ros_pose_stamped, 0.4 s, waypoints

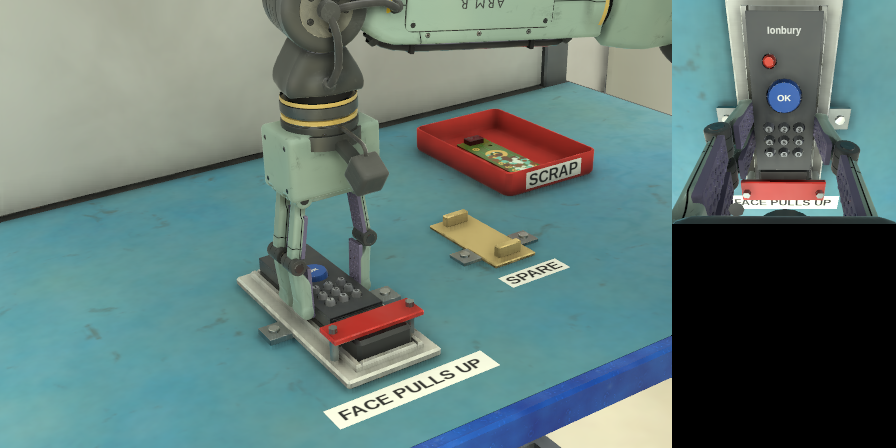R 682 226 916, 0 0 -100, -8 -100 0, 51. Camera 65 623 1319, 75 -50 -43, -57 -82 -5
pose: {position: {x: 0.6816, y: 0.2264, z: 0.9157}, orientation: {x: -0.999, y: 0.040, z: -0.001, w: 0.001}}
gripper: {position: 0.0509}

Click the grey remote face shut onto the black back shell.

pose: {position: {x: 0.6817, y: 0.2263, z: 0.9168}, orientation: {x: -0.999, y: 0.040, z: -0.001, w: 0.001}}
gripper: {position: 0.0611}
